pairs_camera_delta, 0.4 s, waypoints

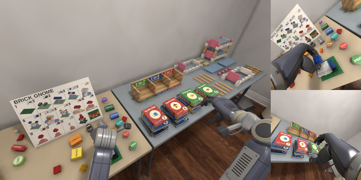R 315 98 573, -6 40 92, -13 -91 39, 59, tips 15 10 124, 24 83 125, 7 84 125, -10 40 66, -21 39 60. L -149 257 661, 0 76 65, 53 55 -65, 27, tips 15 -25 124, 23 -67 125, 6 -67 125, -10 -43 56, -22 -42 51. Base. Camera 760, 0 -76 -65

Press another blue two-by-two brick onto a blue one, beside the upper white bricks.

R: position x=-1 y=+0 z=-1 grip=-1 thumb thumb_x=+0 thumb_y=-1 thumb_z=+0 index index_x=+0 index_y=+0 index_z=+0 middle middle_x=+0 middle_y=+1 middle_z=+0 ring ring_x=+0 ring_y=+1 ring_z=+0 little little_x=+0 little_y=+0 little_z=+0 | L: position x=+41 y=+11 z=+12 rotation rx=-0.2 ry=+0.9 rz=+0.7 grip=-15 thumb thumb_x=+1 thumb_y=-15 thumb_z=-4 index index_x=-1 index_y=+8 index_z=-3 middle middle_x=+0 middle_y=+8 middle_z=-2 ring ring_x=+0 ring_y=+0 ring_z=+0 little little_x=+1 little_y=+1 little_z=+1 | base forward=+0 left=+1 turn_left=+0.0
